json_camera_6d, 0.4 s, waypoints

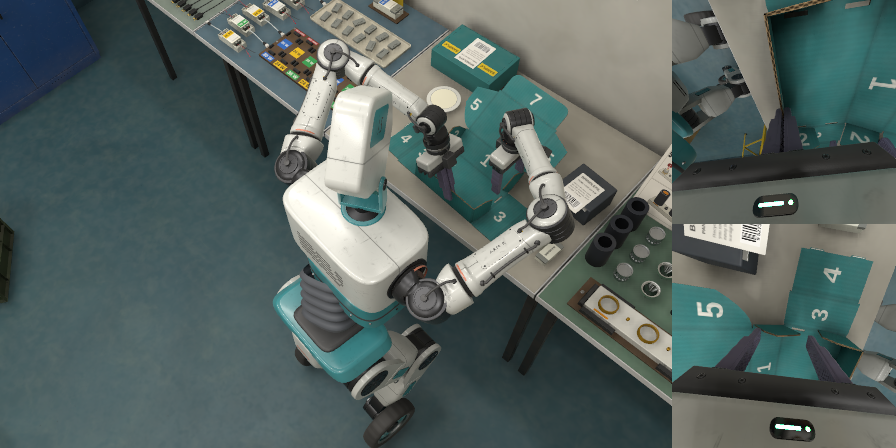R 477 -126 1752, 14 46 87, -74 64 -22, 85. L 319 -84 1774, 29 70 65, 76 -59 29, 3. Base. Camera 1556, -9 -51 -86
{"right": {"position": [0.477, -0.126, 1.752], "rotation": [0.660, 0.615, -0.432, -0.738, 0.638, -0.219], "gripper": 0.085}, "left": {"position": [0.319, -0.084, 1.774], "rotation": [-0.582, -0.410, 0.702, 0.759, -0.585, 0.286], "gripper": 0.003}, "base": [0.000, 0.000, 0.000]}

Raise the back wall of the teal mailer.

{"right": {"position": [0.437, -0.092, 1.741], "rotation": [0.663, 0.610, -0.433, -0.744, 0.604, -0.288], "gripper": 0.084}, "left": {"position": [0.324, -0.086, 1.776], "rotation": [-0.599, -0.397, 0.695, 0.737, -0.612, 0.285], "gripper": 0.000}, "base": [0.000, 0.000, 0.000]}
